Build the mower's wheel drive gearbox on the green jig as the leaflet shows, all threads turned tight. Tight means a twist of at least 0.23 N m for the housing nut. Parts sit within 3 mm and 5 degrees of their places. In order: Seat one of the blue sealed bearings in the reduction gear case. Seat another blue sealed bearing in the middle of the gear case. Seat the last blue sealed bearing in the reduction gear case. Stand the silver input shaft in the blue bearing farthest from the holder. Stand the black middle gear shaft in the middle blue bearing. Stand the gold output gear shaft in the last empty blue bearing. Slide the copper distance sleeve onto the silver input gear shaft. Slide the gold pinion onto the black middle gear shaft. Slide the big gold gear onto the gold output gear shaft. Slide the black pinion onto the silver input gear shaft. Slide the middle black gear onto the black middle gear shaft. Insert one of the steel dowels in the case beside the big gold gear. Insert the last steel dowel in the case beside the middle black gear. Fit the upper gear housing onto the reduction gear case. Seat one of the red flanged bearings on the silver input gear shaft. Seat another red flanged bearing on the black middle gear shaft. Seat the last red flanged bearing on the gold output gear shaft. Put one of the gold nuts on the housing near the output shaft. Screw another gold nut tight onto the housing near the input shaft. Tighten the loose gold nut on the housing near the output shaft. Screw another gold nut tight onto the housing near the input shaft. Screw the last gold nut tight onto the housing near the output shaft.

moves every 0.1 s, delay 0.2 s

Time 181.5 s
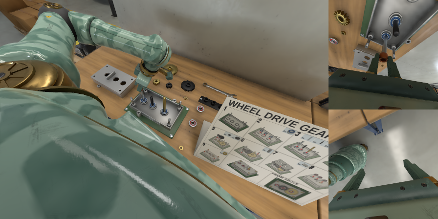C560 R608606160500600500576501435110e596481172 L470603337459590512472500404023e424540345 E540560

L500530500
L500530499
L500528499
L501525499
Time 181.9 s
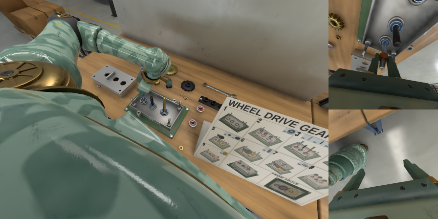C560 R608606160499600500576501435110e596481172 L470613337458590512472499404023e425546345 E540560

L500518500
L500511500
hold
L500501499
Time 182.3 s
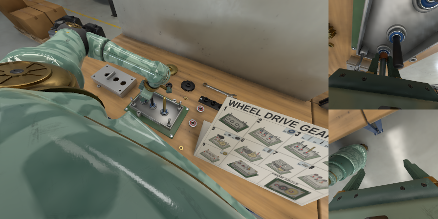C560 R608606160500600500576501435110e596481172 L470624337458590512472500404023e426551344 E540560

hold
hold
L500501499499500500511
hold
hold
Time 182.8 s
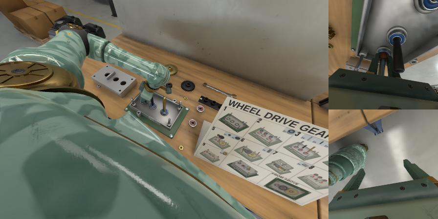C560 R608607160500600500576501435110e596481172 L470625337458590512472500404023e427552344 E540560

hold
hold
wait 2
L500493500
L500484500500500499500
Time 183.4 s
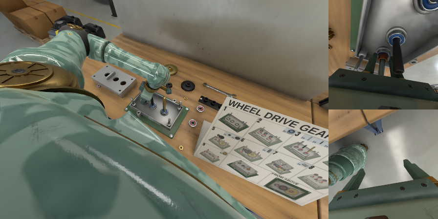C560 R608606160500600500576501435110e596481172 L470625337458590512472499404034e427552344 E540560

L500469500500500497500
L500456501499500495530
L503446505498501493500
L506443513497501491500
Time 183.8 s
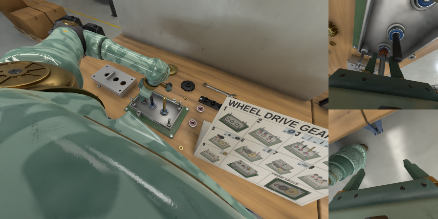C560 R608606160500600500576501435110e596481172 L470618337460591511472500404034e424548344 E540560

L511457528497500490500
L517479543497500490500
L521504553496500489500
L523523555496500488500
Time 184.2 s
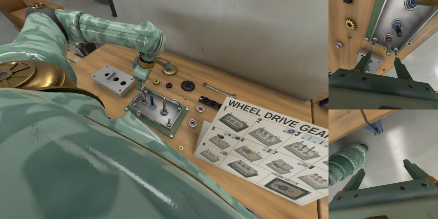C560 R608607160500600500576501435110e596481173 L473598343472596509471500404064e417539342 E540560

L522537553497501488500
L520544548498501488500
L515546536498501489500
L510545524499500492500
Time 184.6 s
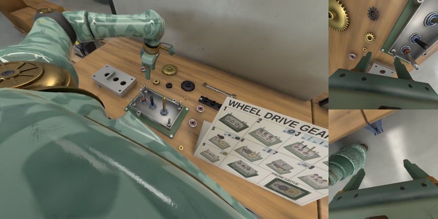C560 R608606160500600500576501435110e596481172 L482605365488599503471499404064e420543343 E540560

L506535512500500495500
L503522504500500496500
L501511500
hold
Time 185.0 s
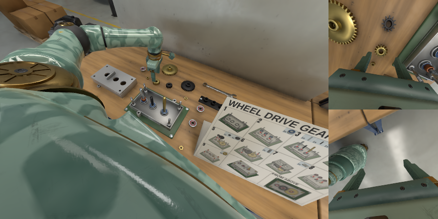C560 R608606160500600500576501435110e596481172 L487623376499600500470500405064e425552343 E540560

hold
L500500500
hold
L499504501
L499509503
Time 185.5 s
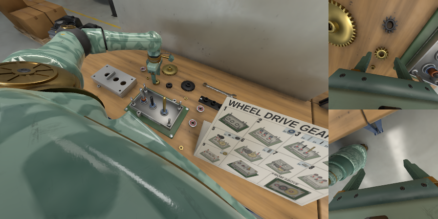C560 R608606160500600500576501435110e596481172 L487625376501600500470500405064e425552343 E540560

L499515503
L498519503
L499516501
L499511500
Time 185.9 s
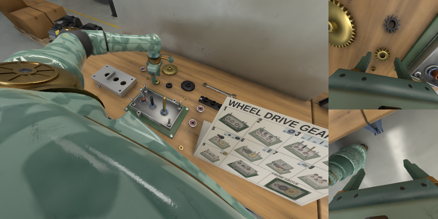C560 R608606160500600500576501435110e596481172 L486628377501600500470500405064e426554343 E540560

L500505500501500500500
hold
hold
hold
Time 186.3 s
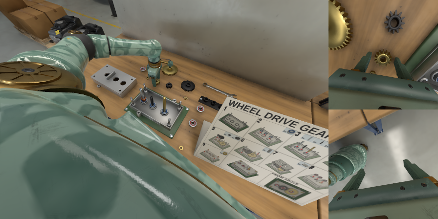C560 R608606160500600500576501435110e596481172 L486633378500600501470501405064e427556343 E540560

L500500500500500500460
L500500500500500500460
L500500500500500500460
L500499500500500500490
L500499500500500500490
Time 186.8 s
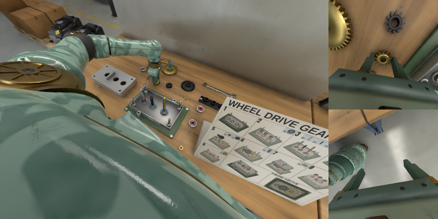C560 R608606160500600500576501435110e596481172 L486634378500600501470501405047e427556343 E540560

L500499500500500500490
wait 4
L499493499
L499486499
L499473496
L500462489
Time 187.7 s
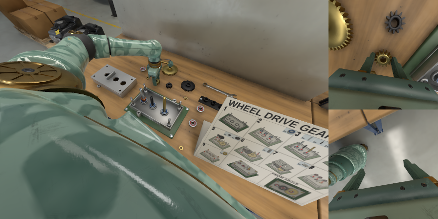C560 R608606160500600500576501435110e596481172 L486633377500600501470501405047e427556343 E540560

L499455475
L498456461
L497463449500499501500
L496471442
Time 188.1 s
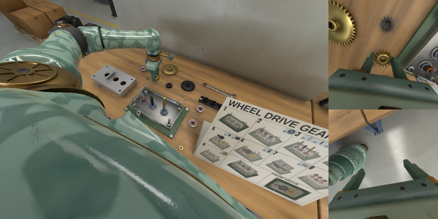C560 R608606160500600500576501435110e596481172 L486619372501600501470501404047e422550342 E540560

L496479439
L496483438
L497487444
L497491453499499500500
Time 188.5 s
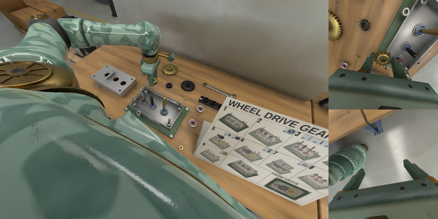C560 R608606160500600500576501435110e596481172 L485606350500600502471502404047e414544340 E540560

L498498468
L499504482
L500505492
hold
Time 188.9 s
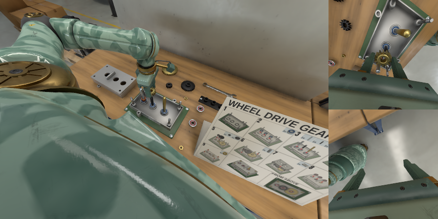C560 R608607160500600500576501435110e596481173 L484603331500600501472501404047e412543339 E540560

hold
hold
L500502501
L500505501499500500500
L500507500
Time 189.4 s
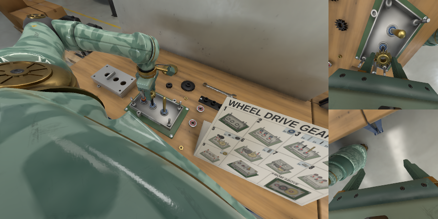C560 R608606160500600500576501435110e596481172 L484604329500600500472500404047e413544339 E540560

L500507500
L500507500
L499506500
hold
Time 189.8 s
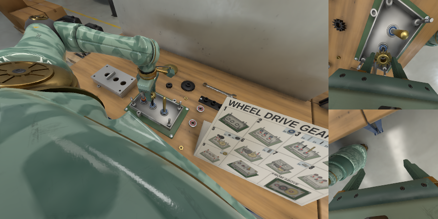C560 R608606160500600500576501435110e596481172 L484607329500600499472499404047e413545339 E540560

L500501499
hold
L500499500
L499500500
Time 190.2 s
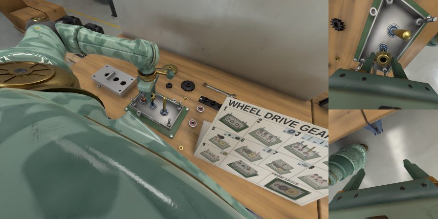C560 R608606160500600500576501435110e596481172 L484609329500600500472500404047e413546339 E540560

L500504500
L500510500
L500518500
L500525499
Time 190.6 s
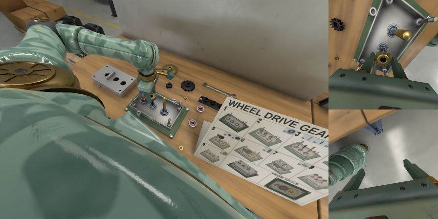C560 R608606160500600500576501435110e596481172 L484610329500600500472500404047e413546339 E540560

L500527499
L500524499
L500517499
L500510499
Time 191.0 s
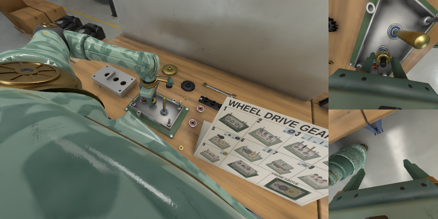C560 R608606160500600500576501435110e596481172 L484620329500600500472499404047e414550339 E540560

hold
L500501500
hold
hold
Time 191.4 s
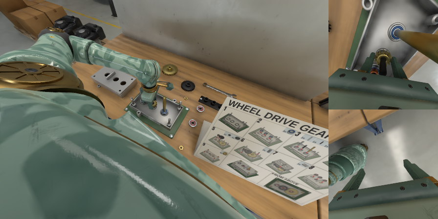C560 R608606160500600500576501435110e596481173 L484625329500600500472500404047e415552339 E540560

L500501500500500500510
hold
hold
hold
hold
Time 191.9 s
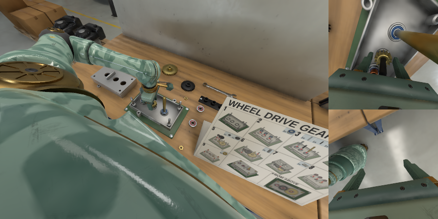C560 R608606160500600500576501435110e596481172 L484625329500600500472500404057e415552339 E540560

hold
L499492500
L499483500
L500469503501504501500
L502458509501507504500
L506454523502511506500e513484509
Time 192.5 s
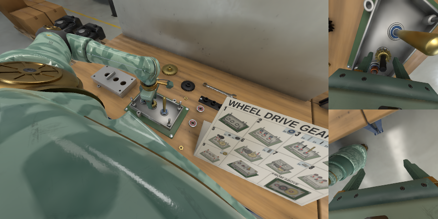C560 R608606160500600500576501435110e596481172 L483620329500600500472500404057e414551339 E540560

L512458539503515508493e521486513
L517476554504517509500e530493515
L520496563505518510500
L522509567507519509500
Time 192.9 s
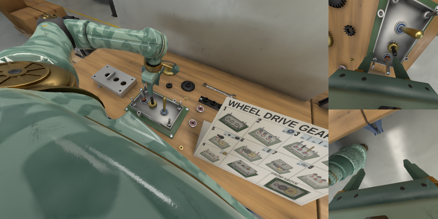C560 R608607160500600500576501435110e596481172 L488603344490599505453500412050e422545344 E540560

L522515567508520509500
L522517567508520508500
L522518567509519508500
L523518567509518506500
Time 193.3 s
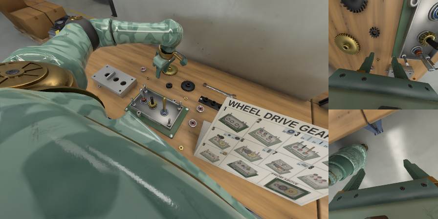C560 R608607160500600500576501435110e596481172 L496607368481597516433499426050e434548347 E540560

L523518565509517505500
L520517558508515504500
L517516548507512503500
L511515532505508502500
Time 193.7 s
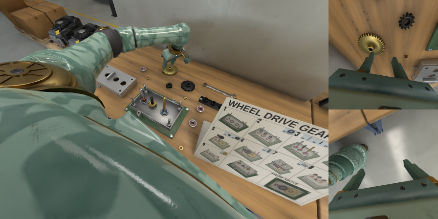C560 R608607160500600500576501435110e596481172 L505614395478593531417499445050e451555348 E540560

L506514517504504501500
L502509507503502500500
hold
hold
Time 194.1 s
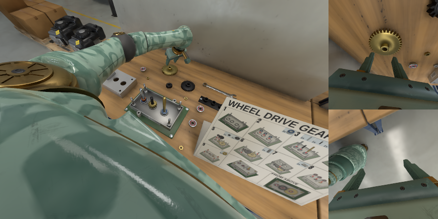C560 R608607160500600500576501435110e596481172 L509620407479590538412499453050e462558346 E540560

hold
L498505500
L496511501
L496519501500500499500
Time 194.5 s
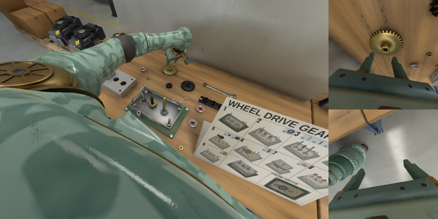C560 R608607160500600500576501435110e596481172 L509621408479590539412500453050e462559346 E540560

L497523500
L499520500
L500513500
hold
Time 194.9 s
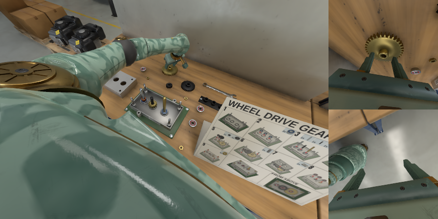C560 R608607160500600500576501435110e596481172 L508629408480590539412501453050e463562345 E540560

hold
L500499500
L500500500500500500460
L500500500500500500460
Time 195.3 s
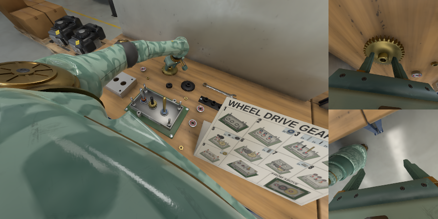C560 R608607160500600500576501435110e596481172 L508631408480590539412501453050e464563344 E540560

L500500500500500500468
hold
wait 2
L499492499
L499484497500498500500
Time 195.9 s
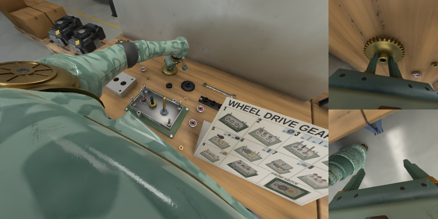C560 R608607160500600500576501435110e596481172 L508631408480590539412501453029e464563344 E540560

L497470488501491500500e489486506
L496460474501483500500
L494450458501474500500
L493448448501467500500
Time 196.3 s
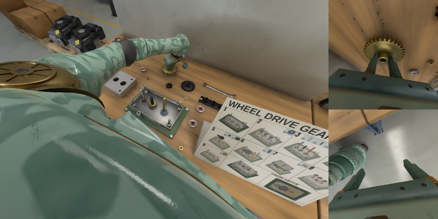C560 R608607160499600500576500435110e596481172 L507626405478590537414500449029e461561345 E540560

L492449444501462500500
L493452441501459500500e497459508
L493454438500457500500e497450507
L492458435500455500500e496448504
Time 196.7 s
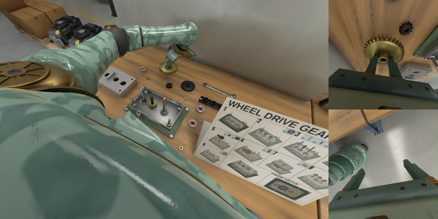C560 R608607160500600500576501435110e596481172 L504608385464590524445500417029e457552348 E540560

L492465432500455500500
L493471428500456500500
L493479426500458501500
L494484426499461501500
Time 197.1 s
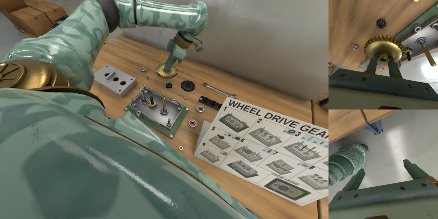C560 R608606160500600500576501435110e596481172 L501592358458591498505500400029e454533350 E540560

L495489435499469500500
L496492445499476500500
L498498463499484500500
L499503479499491501500e497508501
